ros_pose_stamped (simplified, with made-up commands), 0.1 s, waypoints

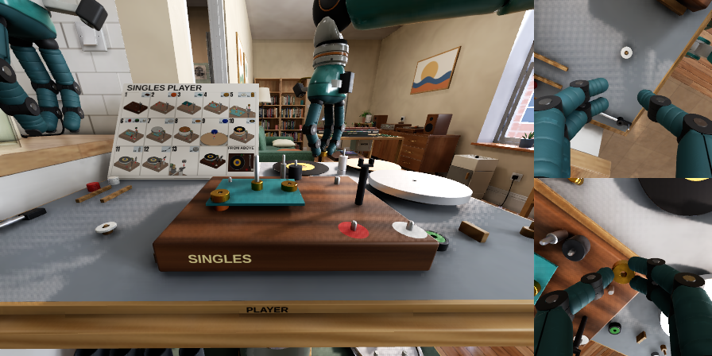R 568 -116 117, 1 -1 -100, 66 -75 2, 15, tips 0 -18 145, 12 13 146, -12 14 147. L 417 263 175, 0 0 -100, -91 -42 0, 30, tips 0 24 146, 12 -23 147, -12 -23 147. Base. Head 0 19. Camera 192 0 178, 95 0 -32, 0 -100 0
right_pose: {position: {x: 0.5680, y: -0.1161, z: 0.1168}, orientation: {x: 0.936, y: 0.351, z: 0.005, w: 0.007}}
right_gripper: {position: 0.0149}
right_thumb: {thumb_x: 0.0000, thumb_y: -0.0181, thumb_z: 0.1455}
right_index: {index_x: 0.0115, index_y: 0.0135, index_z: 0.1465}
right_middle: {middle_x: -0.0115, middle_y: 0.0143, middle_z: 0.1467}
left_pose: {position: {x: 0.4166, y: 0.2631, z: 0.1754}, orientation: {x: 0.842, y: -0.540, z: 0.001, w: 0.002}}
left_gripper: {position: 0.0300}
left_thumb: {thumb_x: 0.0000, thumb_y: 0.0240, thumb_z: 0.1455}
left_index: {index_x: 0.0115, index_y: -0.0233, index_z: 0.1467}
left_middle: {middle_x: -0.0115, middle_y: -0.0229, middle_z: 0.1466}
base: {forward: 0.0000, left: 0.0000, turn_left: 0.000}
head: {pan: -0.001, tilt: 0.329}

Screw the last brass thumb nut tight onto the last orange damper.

right_pose: {position: {x: 0.5444, y: -0.0616, z: 0.1393}, orientation: {x: 0.846, y: 0.532, z: 0.004, w: 0.001}}
right_gripper: {position: 0.0012}
right_thumb: {thumb_x: 0.0000, thumb_y: -0.0097, thumb_z: 0.1425}
right_index: {index_x: 0.0115, index_y: 0.0072, index_z: 0.1448}
right_middle: {middle_x: -0.0115, middle_y: 0.0086, middle_z: 0.1448}
left_pose: {position: {x: 0.4163, y: 0.2621, z: 0.1753}, orientation: {x: 0.843, y: -0.538, z: 0.002, w: 0.002}}
left_gripper: {position: 0.0306}
left_thumb: {thumb_x: 0.0000, thumb_y: 0.0247, thumb_z: 0.1461}
left_index: {index_x: 0.0115, index_y: -0.0231, index_z: 0.1467}
left_middle: {middle_x: -0.0115, middle_y: -0.0227, middle_z: 0.1466}
base: {forward: 0.0000, left: -0.0002, turn_left: 0.001}
head: {pan: -0.017, tilt: 0.329}
